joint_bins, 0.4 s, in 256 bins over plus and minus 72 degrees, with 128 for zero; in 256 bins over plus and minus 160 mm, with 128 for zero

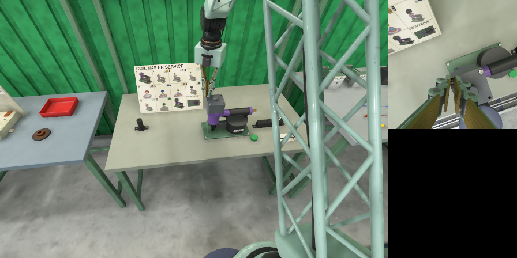R joints -2 37 99 0 44 -148, 817 27 263, 0 0 -100, -49 -87 0, 7. Torso joints 146. Camera 59 200 815, 67 -9 -73, -13 -99 0

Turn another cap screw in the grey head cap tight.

128 128 128 128 128 185 0 128
